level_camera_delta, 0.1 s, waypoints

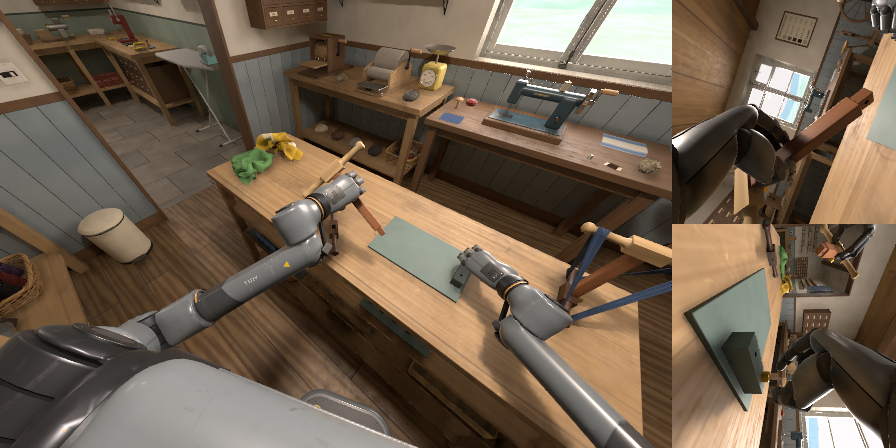R 404 558 365, 39 59 70, -74 -26 62, 14, tips 17 25 124, 25 68 125, 6 43 74, -13 40 67. L 42 403 477, 20 61 77, -77 58 -26, 18, tips 16 -29 123, 25 -63 125, 6 -63 125, -14 -62 121. Camera 631, 0 74 67, 100 0 0

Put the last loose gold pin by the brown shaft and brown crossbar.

R500500500499500501499t500500500i500499500m500501500r500500499 L488500516519500520485t503467486i498520492m500510495r501507497
